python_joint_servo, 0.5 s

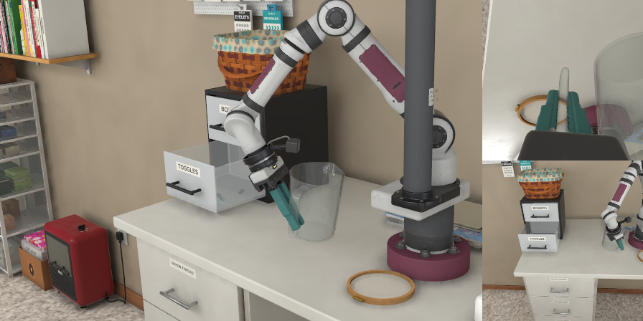R joints -44 33 109 -16 77 0, 183 206 109, -38 -25 -89, 34 -93 12, 10. Camera -765 1143 636, 74 -62 -28, -65 -75 -5
arm.servo_j([-0.770, 0.568, 1.907, -0.283, 1.337, 0.008])
arm.gripper.move(0.010)

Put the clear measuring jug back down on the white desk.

arm.servo_j([-0.757, 0.697, 1.911, -0.157, 1.327, -0.122])
arm.gripper.move(0.000)
